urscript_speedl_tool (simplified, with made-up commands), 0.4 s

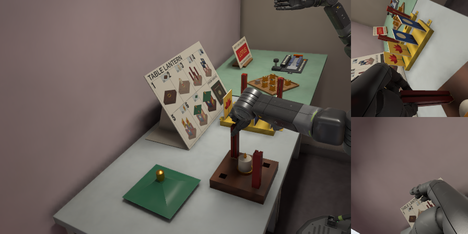R 477 233 1360, -62 -3 -78, -78 -3 62, 96, tips 15 -12 123, 21 106 124, 4 106 125, -13 107 122, -28 104 102. L 160 574 878, -40 89 24, -48 2 -88, 6, tips 13 -33 123, 15 -64 125, 6 -45 63, -11 -43 56, -22 -42 51. Base. Camera 725, -5 49 87, 100 9 0

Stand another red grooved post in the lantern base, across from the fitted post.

right: speedl(in_tool([0.002, -0.005, -0.004, 0.00, 0.00, 0.00]), a=5)
right: rq_move(0)
right: set_thumb([0.000, 0.000, 0.000])
right: set_index([0.000, 0.000, 0.000])
right: set_middle([0.000, 0.000, 0.000])
right: set_ring([0.000, 0.000, 0.000])
right: set_little([0.000, 0.000, 0.000])
left: speedl(in_tool([0.026, 0.001, 0.040, 0.00, 0.02, 0.00]), a=5)
left: rq_move(255)
left: set_thumb([0.000, 0.000, 0.000])
left: set_index([0.000, 0.000, 0.000])
left: set_middle([0.000, 0.000, 0.000])
left: set_ring([0.000, 0.000, 0.000])
left: set_little([0.000, 0.000, 0.000])
set_base([0.000, 0.000, 0.000])
